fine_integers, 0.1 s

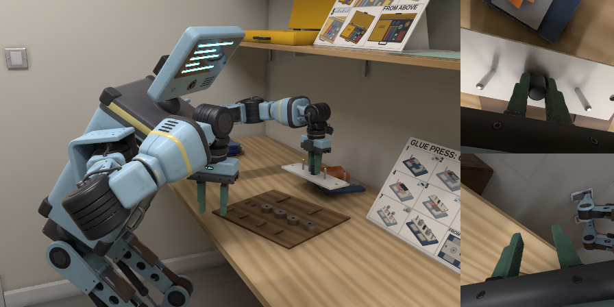R 362 -334 201, -1 -1 -100, -100 8 1, 40. L 586 302 105, 0 0 -100, 68 -73 0, 21. Base. Camera 591 -1255 613, -19 94 -28, 98 20 0
36221,-33387,20120,21242,-23029,-13,4004,58612,30228,10542,29211,11474,50,2131,0,0,0

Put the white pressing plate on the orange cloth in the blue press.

36203,-33387,20123,21240,-23027,-11,4004,60568,35844,12271,29685,10207,46,39,-22,11,2
